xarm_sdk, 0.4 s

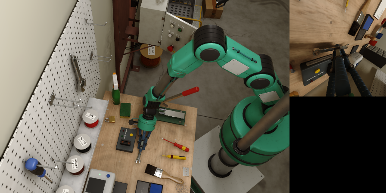R 300 599 40, -41 45 -79, -91 -29 31, 17. Camera -106 970 1500, 40 -34 -85, -57 -82 7
arm.set_servo_cartesian([299.8, 598.7, 40.3, 158.9, 32.1, -83.9])
arm.set_gripper_position(110)

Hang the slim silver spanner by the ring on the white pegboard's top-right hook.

arm.set_servo_cartesian([307.1, 594.2, 133.4, 164.2, 36.7, -74.1])
arm.set_gripper_position(59)
